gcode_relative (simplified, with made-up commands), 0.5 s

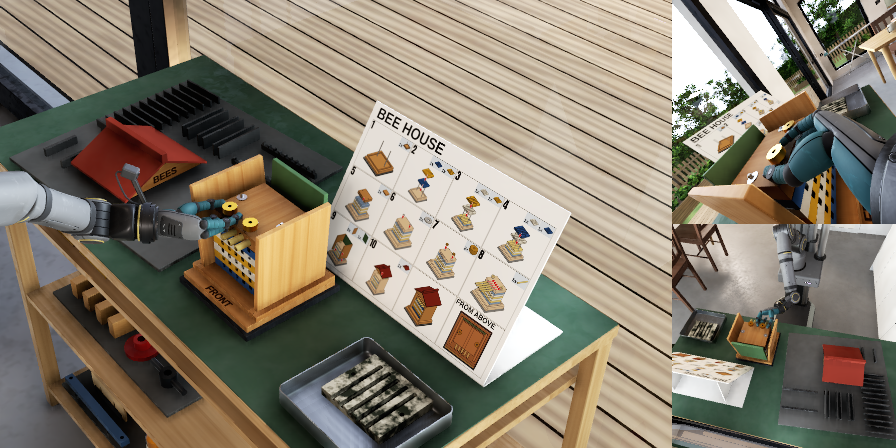R 678 -41 163, 99 2 -11, 2 -100 0, 21, tips 12 16 104, 12 62 105, 5 36 57. Base. Camera -18 -1165 1131, 51 62 -60, 78 -63 1

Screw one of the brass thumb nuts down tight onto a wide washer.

G91 G1 X-31.5 Y-0.6 Z10.6 A-0.1 B0.7 C0.0 S22.3
M100 (middle) 0.0 0.0 2.8
